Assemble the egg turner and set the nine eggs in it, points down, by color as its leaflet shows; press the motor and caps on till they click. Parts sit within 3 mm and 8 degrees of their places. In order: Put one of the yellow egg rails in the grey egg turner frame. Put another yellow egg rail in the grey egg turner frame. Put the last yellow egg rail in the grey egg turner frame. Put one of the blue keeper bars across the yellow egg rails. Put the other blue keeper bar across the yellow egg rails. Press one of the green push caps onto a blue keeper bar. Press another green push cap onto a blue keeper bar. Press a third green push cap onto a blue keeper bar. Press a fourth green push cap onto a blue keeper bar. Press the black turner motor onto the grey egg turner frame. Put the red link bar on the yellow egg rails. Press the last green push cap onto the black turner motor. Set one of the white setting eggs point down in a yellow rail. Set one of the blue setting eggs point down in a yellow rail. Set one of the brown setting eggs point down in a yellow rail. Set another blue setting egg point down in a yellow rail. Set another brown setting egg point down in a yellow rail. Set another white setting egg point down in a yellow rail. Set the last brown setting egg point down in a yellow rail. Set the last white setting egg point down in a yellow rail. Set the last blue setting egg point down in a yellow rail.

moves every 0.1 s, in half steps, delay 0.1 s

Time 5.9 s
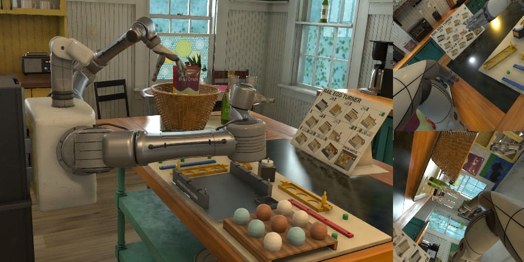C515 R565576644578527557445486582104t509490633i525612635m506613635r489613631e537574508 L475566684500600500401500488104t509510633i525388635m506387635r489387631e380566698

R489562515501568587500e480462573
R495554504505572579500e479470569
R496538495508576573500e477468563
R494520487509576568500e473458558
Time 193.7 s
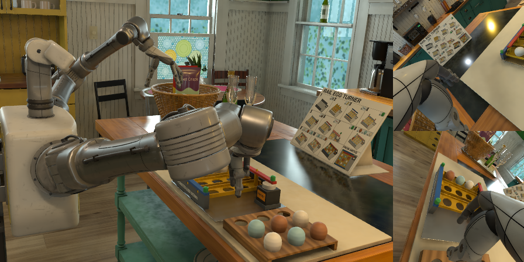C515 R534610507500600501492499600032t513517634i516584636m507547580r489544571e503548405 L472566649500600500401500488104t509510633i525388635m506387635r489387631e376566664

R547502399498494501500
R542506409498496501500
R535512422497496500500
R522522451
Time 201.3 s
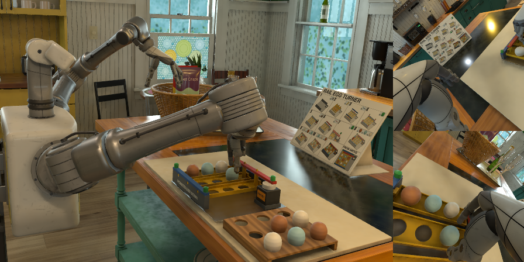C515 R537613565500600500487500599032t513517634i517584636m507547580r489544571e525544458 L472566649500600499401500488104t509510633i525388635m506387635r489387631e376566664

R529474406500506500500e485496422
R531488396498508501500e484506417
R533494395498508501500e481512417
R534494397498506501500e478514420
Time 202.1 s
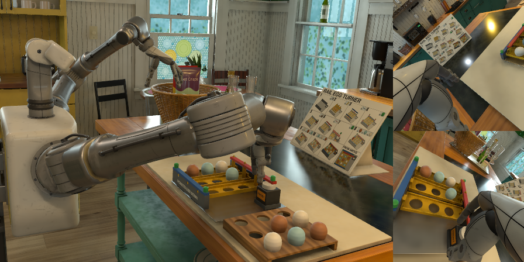C515 R551607524500600501498499600032t513517634i517584636m507547580r489544571e515545423 L472566649500600500401500488104t509510633i525388635m506387635r489387631e376566664

R533494395497506500500e467514441
R533494395500506500500e467514447
R532498401500508500500
R525520417
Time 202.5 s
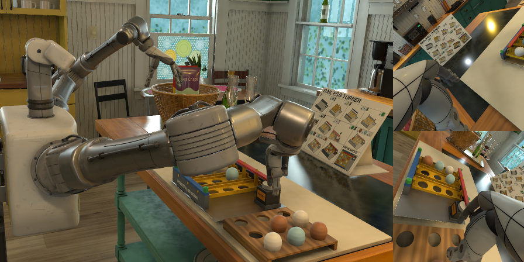C515 R558606501500600501503499600032t513517634i517584636m507547580r489544571e506548409 L472566649500600500401500488104t509510633i525388635m506387635r489387631e376566664

R520540439497504500500
R512544467
R501534489
R496518498
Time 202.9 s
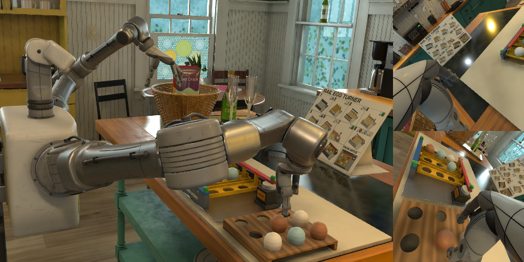C515 R562614490500600500505500600032t513517634i517584636m507547580r489544571e503552403 L472566649500600500401500488104t509510633i525388635m506387635r489387631e377566664

R497504500
hold
hold
R497518500
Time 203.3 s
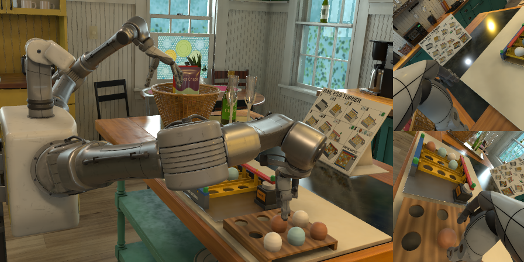C515 R561615490500600500505500600032t513517634i517584636m507547580r489544571e503552403 L472566649500600500401500488104t509510633i525388635m506387635r489387631e377566664

R496536501501500502500
R496540501
R497534500
R497520500
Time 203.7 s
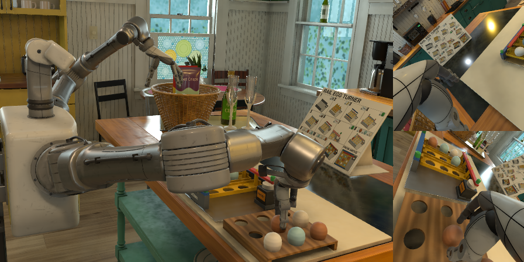C515 R561623491499600500505500600032t513517634i517584636m507547580r489544571e504554403 L472566649500600500401500488104t509510633i525388635m506387635r489387631e377566664

hold
hold
Rt500501500i499498500
Rt501505500i500495500
Ri500495500
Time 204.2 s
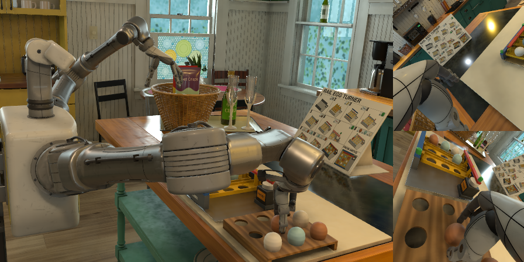C515 R561624491499600500505500600032t513517634i517584636m507547580r489544571e504555403 L472566649500600500401500488104t509510633i525388635m506387635r489387631e377566664

Ri500494500
Rt501503500i500494500
Rt501503500i500494500
Rt500501500i500498499
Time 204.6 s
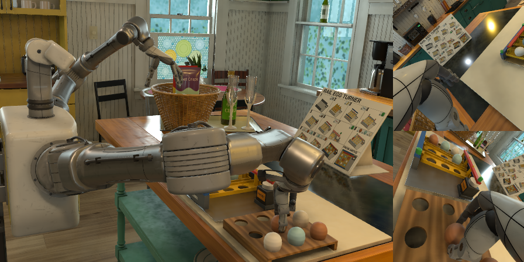C515 R561624491500600500505500600024t514521634i516577636m507547580r489544571e504555403 L472566649500600500401500488104t509510633i525388635m506387635r489387631e377566664

Rt500506499i500493498m500500499r500500499
Rt500511498i501488497m500500496r500500497
Rt501514497i502486497
R499496498t501514497m500500496r500500497
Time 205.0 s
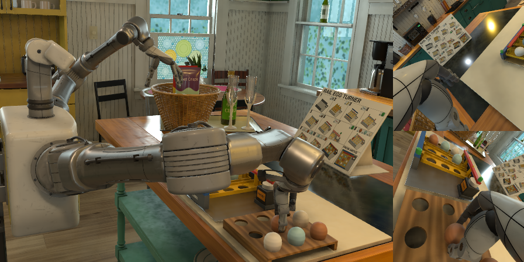C515 R561624491500600500505500600023t514522634i516576635m507547577r489544569e504555403 L472566649500600500401500488104t509510633i525388635m506387635r489387631e377566664

R499482498t501514497i502485497m500500497r500500497
R497466503t500514498m500500497r500500497e498486504
R487456519t501514498m500500497r500500497
R478454539t501514498m500500497r500501497
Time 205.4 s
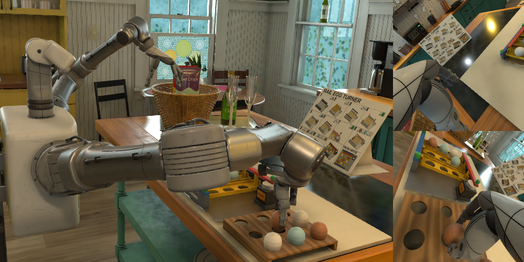C515 R561620491500600500505500600023t514522634i517575635m507547573r489544566e504554403 L472566649500600500401500488104t509510633i525388635m506387635r489387631e376566664

R464466563t501515497i501486497m500500497r500501497
R456478582t501515497m500500497r500501497
R451486592t501515497m500501497r500501497e527480545
R448488592t501515497e526474551
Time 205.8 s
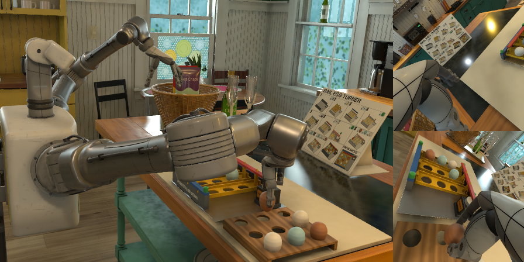C515 R553614506500600500505500600023t514522634i516575636m507547570r489545562e506550408 L472566649500600500401500488104t509510633i525388635m506387635r489387631e376566664

R448486592t501515497m500501499r500501499
R450486590t501515497m500501499
R450486590t501515497
R450488590t501515497e526476569
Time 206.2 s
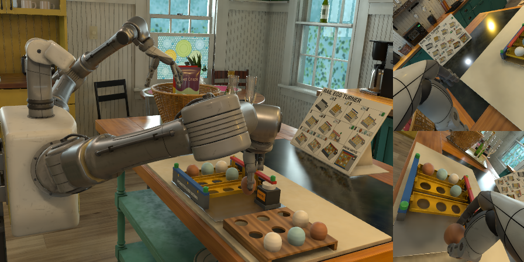C515 R543611526499600499505501600023t514522634i516575636m507548568r489546560e512545419 L472566649500600500401500488104t509510633i525388635m506387635r489387631e377566664

R450488590t501515497e523472575
R450486590t501515497
R450486590t501515497
R452490586502500499500t501515497
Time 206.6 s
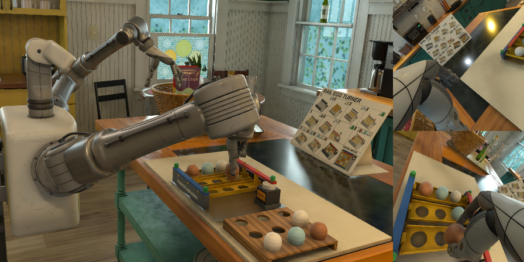C515 R532609547499600499505501600023t514522634i516575636m507549567r489546560e517540435 L472566649500600500401500488104t509510633i525388635m506387635r489387631e377566664

R460510571t500515497e513488575
R471530553t500515497
R484534528t500515497
R495530507t500515497
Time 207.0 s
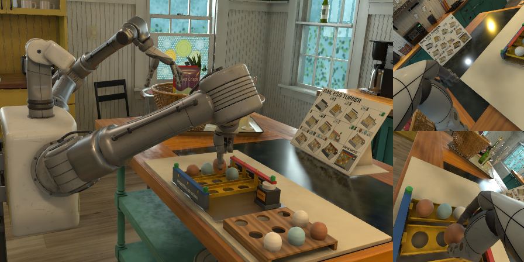C515 R525612562500600499505501600023t514522634i516575636m507549567r489546560e520537450 L472566649500600500401500488104t509510633i525388635m506387635r489387631e377566664

R501518494t500515497
Rt500515497
Rt500515497
Rt500515497
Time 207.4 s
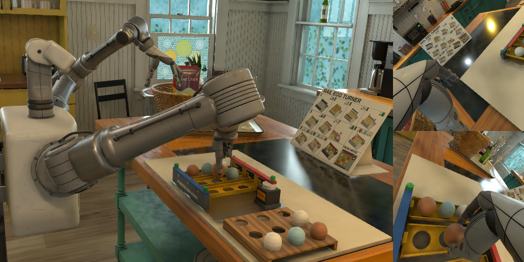C515 R525616562500600500505500600023t514522634i516575636m507549567r489546560e522539452 L472566649500600500401500488104t509510633i525388635m506387635r489387631e377566664

R499500498t500515497
R499512498t500515497
R497524500t500515497
R497528500t500515497
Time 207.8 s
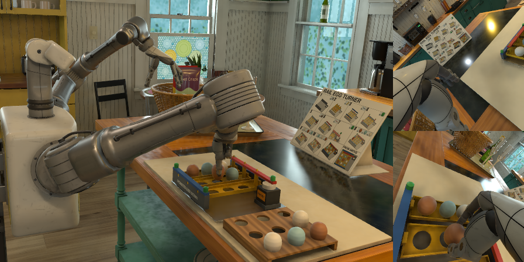C515 R525618562500600500505500600023t514522634i516575636m507549567r489546560e522540452 L472566649500600500401500488104t509510633i525388635m506387635r489387631e376566664

R499524498t500511498i502489498
R497514497t500504499i501496499
Rt500499500i500501500
hold
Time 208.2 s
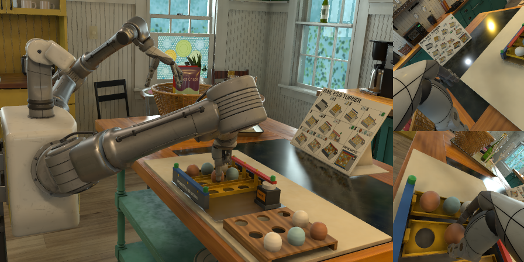C515 R524622562500600500505500600025t514522634i517576636m507549567r489546560e524542453 L472566649500600500401500488104t509510633i525388635m506387635r489387631e376566664

Rt500499500i500501500
hold
Rt500497500i500503500
Rt499495500i500508500m500499504r500499503
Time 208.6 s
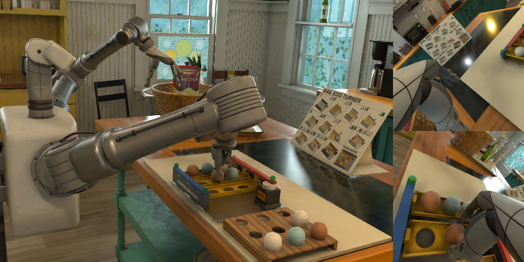C515 R524622562500600500505500600027t514520634i516578636m507549567r489546560e524543453 L472566649500600500401500488104t509510633i525388635m506387635r489387631e376566664

Ri500507500m500498507r500498506
Rt500499500i500504500m500499509r500497507
Rm500500507r500499506
Ri500499500m500500505r500500505
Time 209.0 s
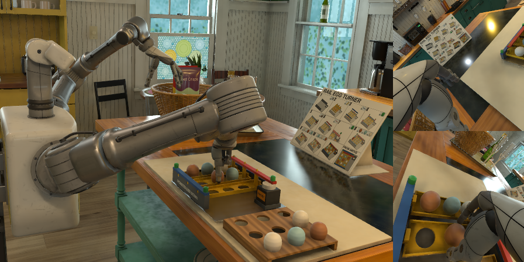C515 R524622562500600500505500600033t513516634i516585636m507547576r489543567e524543453 L472566649500600500401500488104t509510633i525388635m506387635r489387631e376566664

Rt500501500m500500503r500500503
Rm500500502
hold
R499496498
R500482497e495486504
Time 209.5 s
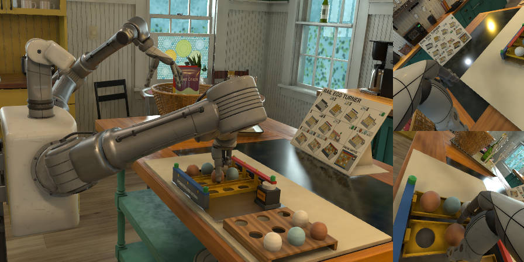C515 R524622562500600500505500600032t513517634i516584636m507547580r489543571e524543453 L472566649500600500401500488104t509510633i525388635m506387635r489387631e376566664

R502466496i500501500
R510448484
R522442467
R544456443
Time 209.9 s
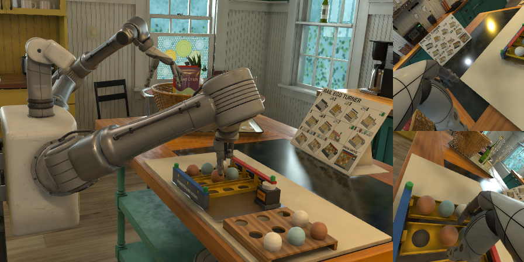C515 R526614560500600500505500600032t513517634i516585636m507547580r489543571e522539451 L472566649500600500401500488104t509510633i525388635m506387635r489387631e376566664

R560480425
R568494418e490520438
R566498417e489520442
R566500417e491524445
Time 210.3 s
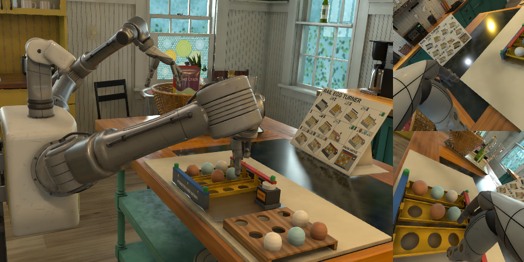C515 R539610545500600501505499600032t513517634i516585636m507547580r489543571e519540437 L472566649500600500401500488104t509510633i525388635m506387635r489387631e376566664

R566500417e492526450
R566500417e491524458
R568500418e491522464
R568500418e492520468
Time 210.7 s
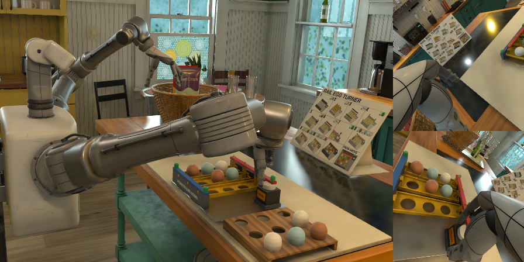C515 R553610527500600501505499600032t513517634i516585636m507547580r489543571e516545425 L472566649500600500401500488104t509510633i525388635m506387635r489387631e376566664

R565500418
R565500418
R565500418
R560506428
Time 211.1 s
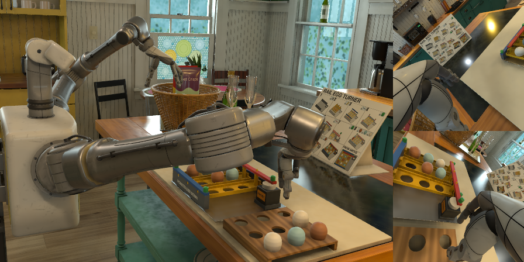C515 R568610509500600501505499600032t513517634i516585636m507547580r489543571e514550418 L472566649500600500401500488104t509510633i525388635m506387635r489387631e376566664

R549512439e504510499
R528520464
R510524487
R500516497
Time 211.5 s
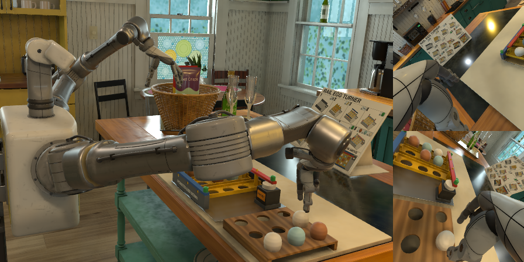C515 R577614498500600500505500600032t513517634i516585636m507547580r489543571e514553415 L472566649500600500401500488104t509510633i525388635m506387635r489387631e376566664

R499504498
hold
hold
R494516499
R493534501
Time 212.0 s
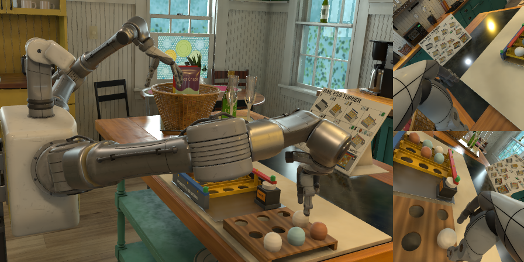C515 R577616498500600500505500600032t513517634i516585636m507547580r489543571e514554416 L472566649500600500401500488104t509510633i525388635m506387635r489387631e376566664

R496540501
R497534500
R499520498
hold
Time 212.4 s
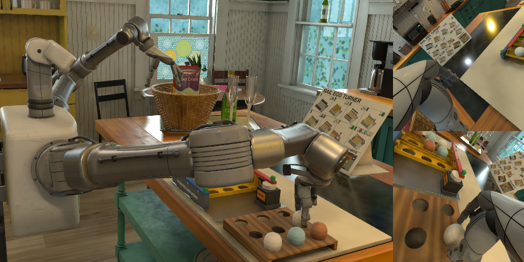C515 R576624498500600500505500600032t513517634i516585636m507547580r489543571e515556415 L472566649500600500401500488104t509510633i525388635m506387635r489387631e376566664

R497498500
Rt500501500i500498500
Rt501504500i500494500
hold
Rt501504500i500494500
Rt501504500i500494500
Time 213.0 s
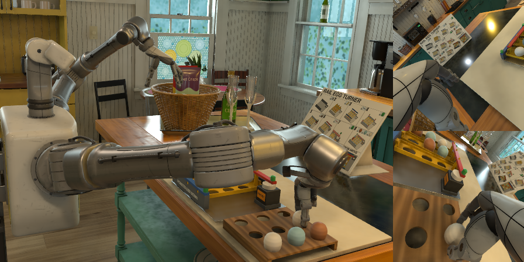C515 R576624498500600500505500600027t514520634i516580636m507547580r489543571e515557415 L472566649500600500401500488104t509510633i525388635m506387635r489387631e376566664

Ri500494500
Rt500502499i500496499
Rt500507499i501492498m500500498r500500499
Rt501513498i502487497m500500496r500500497
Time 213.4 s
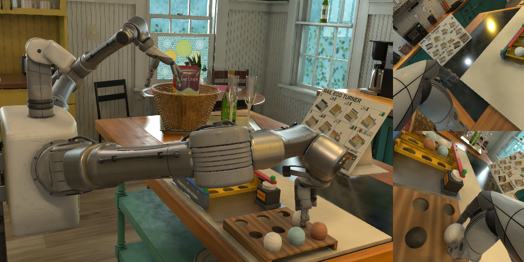C515 R576624499500600500505500600024t514522634i516577636m507547580r489543571e515557415 L472566649500600500401500488104t509510633i525388635m506387635r489387631e376566664

Rt501514498i502486497
R499496498t501515497i501485496m500500497r500500497
R499482498t501515497m500500497r500500497
R494466502t501515497m500500497r500500497
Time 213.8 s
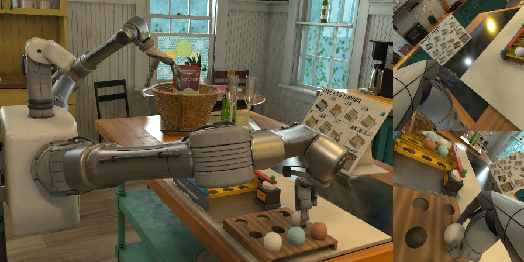C515 R576624498500600500505500600022t514523634i516576635m507547575r489543567e515557415 L472566649500600500401500488104t509510633i525388635m506387635r489387631e376566664

R477454516t501515497i502485497m500500497r500500497
R458454534t501515497m500500497r500501497e494476505
R438466551t501515497m500500497r500501497e494472508
R424478565t501515497m500500497e496476511
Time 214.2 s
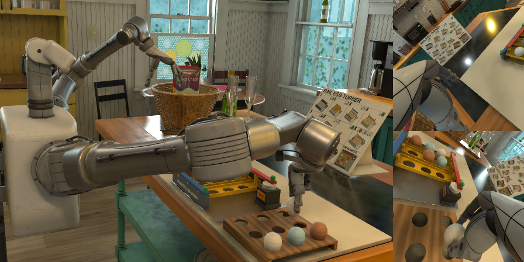C515 R571615504500600500506500600022t514523634i516576635m507547571r489544563e513553415 L472566649500600500401500488104t509510633i525388635m506387635r489387631e376566664

R416486571t501515497m500501497r500501498e501478517
R416488571t501515497
R416488571t501515497r500501499
R416488571t501515497r499502499
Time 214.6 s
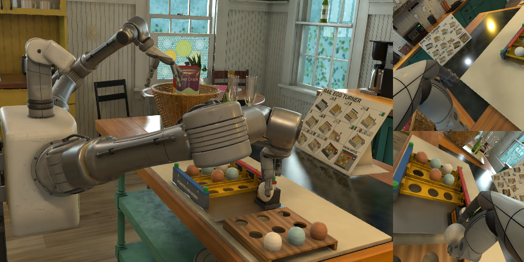C515 R553612519500600499506501600023t514523634i516576636m507548568r489545561e513548418 L472566649500600500401500488104t509510633i525388635m506387635r489387631e376566664

R415486570t501515497e509474539
R415488570t501515497e510472544
R416488571t500515497e512472550
R416488571t500515497e513472557
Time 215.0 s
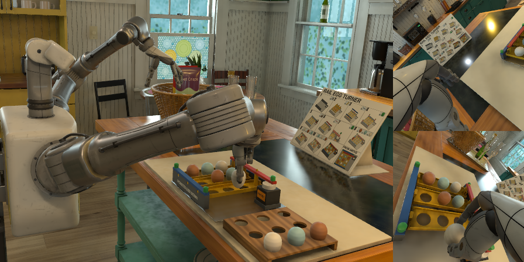C515 R535610535500600499505501600023t514523634i516576636m507548568r488547560e514542425 L472566649500600500401500488104t509510633i525388635m506387635r489387631e377566664

R417488569t500515497e511474561
R418490567t500515497e512478565
R429508558t500515497e514488564
R446528544t500515497
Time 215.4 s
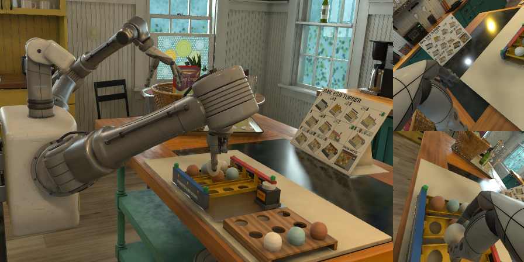C515 R518608551500600499505501600023t514523634i516576636m507548568r488547560e517536438 L472566649500600500401500488104t509510633i525388635m506387635r489387631e376566664

R469536523t500515497
R489532506t500515497
R500518497t500515497
R499506496t500515497
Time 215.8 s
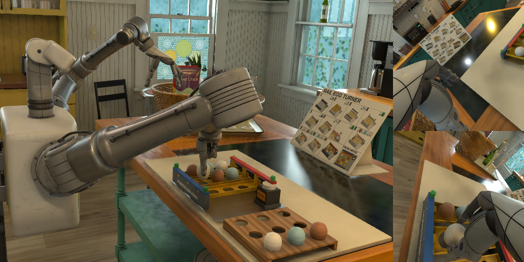C515 R513615556500600499505501600023t514523634i516576636m507548568r488547560e520538446 L472566649500600500401500488104t509510633i525388635m506387635r489387631e377566664

Rt500515497
Rt500515497
R500500497t500515497
R499512498t500515497
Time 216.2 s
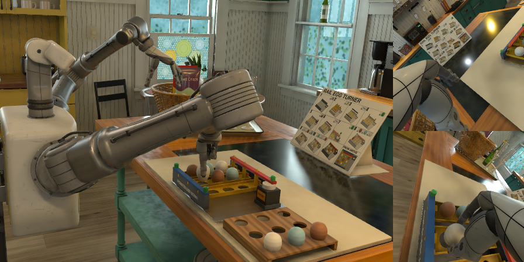C515 R512616556500600500505500600023t514523634i516576636m507548568r488547560e520539446 L472566649500600500401500488104t509510633i525388635m506387635r489387631e376566663

R497524500t500515497
R497528500t500515497
R497524497t500511498i502489498
R497512497t500504499i501496499
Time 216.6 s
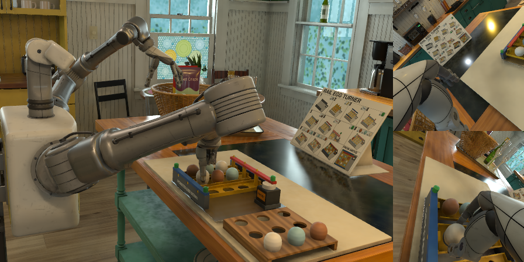C515 R512621556500600500505500600023t514523634i516576636m507548568r488547560e522542447 L472566649500600500401500488104t509510633i525388635m506387635r489387631e376566664

Rt500499500i499500500
Ri499501500
Rt500499500
Ri501501500
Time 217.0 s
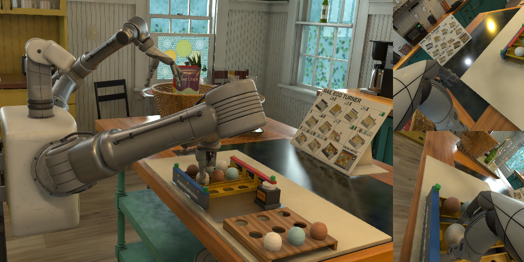C515 R512622556500600500505500600026t514521634i516578636m507548568r488547560e523543447 L472566649500600500401500488104t509510633i525388635m506387635r489387631e376566664

Rt500497500i501503500
Rt499495500i500507500m500499504r500498503
Ri500506500m500499507r500499505
Rt500499500m500498508r500499506
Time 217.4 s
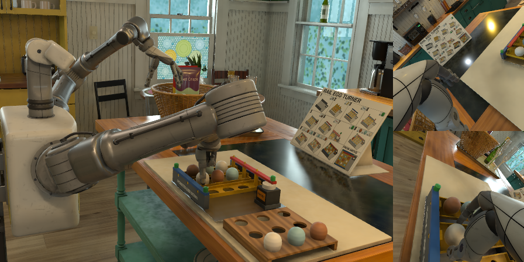C515 R512622556500600500505500600031t513517634i516583636m507547570r488546562e523543447 L472566649500600500401500488104t509510633i525388635m506387635r489387631e376566664

Rm500500507r501499506
Rm500500505r501499505
Rr501498504
Rr500499503
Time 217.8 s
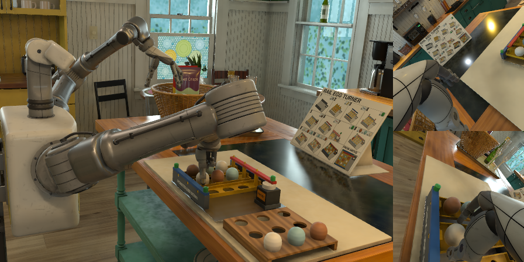C515 R512622556500600500505500600032t513517634i516585636m507547579r489545569e523543447 L472566649500600500401500488104t509510633i525388635m506387635r489387631e376566664

Rm500500501
R499496498
R500482497
R502464493e485470494
R516446479
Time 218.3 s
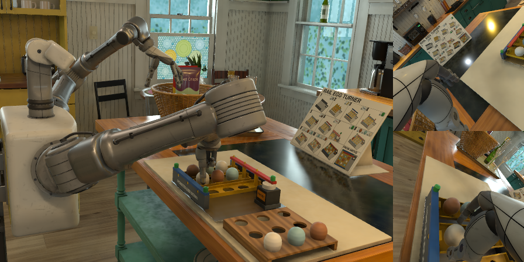C515 R512620556500600500505500600032t513517634i516585636m507547580r489544571e522542447 L472566649500600500401500488104t509510633i525388635m506387635r489387631e376566664

R535438464500498500500
R555458441500496500500
R571484426500494500500
R579496420500494500500
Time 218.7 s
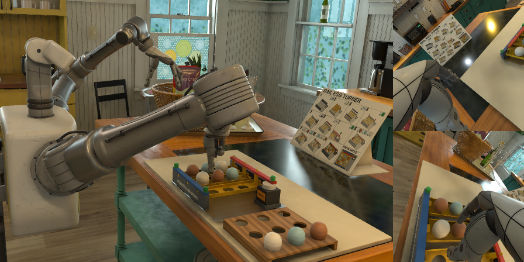C515 R519610549500600500504500600032t513517634i516585636m507547580r489544571e517537438 L472566649500600500401500488104t509510633i525388635m506387635r489387631e376566664

R580500418497494500500
R580500418497494500500e488526450
R579500420500494500500e488524458
R579500420500494500500e492526465
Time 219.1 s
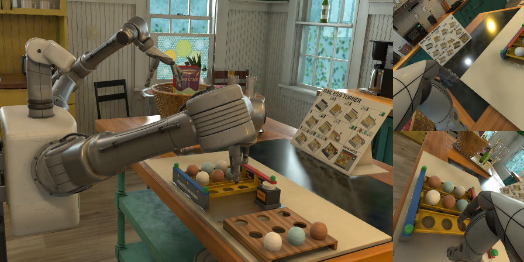C515 R537610531500600500499500600032t513517634i516585636m507547580r489544571e514543423 L472566649500600500401500488104t509510633i525388635m506387635r489387631e376566664

R580500418497494500500e496524473
R580500418497494500500e499524480
R580500418499494498500e501522486
R579500420499494498500e505520493
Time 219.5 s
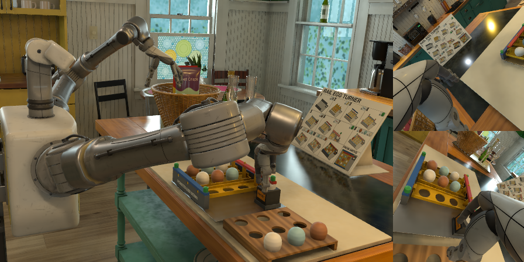C515 R554610514500600501495499600032t513517634i516585636m507547580r489544571e511548416 L472566649500600500401500488104t509510633i525388635m506387635r489387631e376566664

R579500420497494500500e508518501
R580500421497494500500e515518509
R579502422497494500500e517518514
R572506427499496498500e521518519
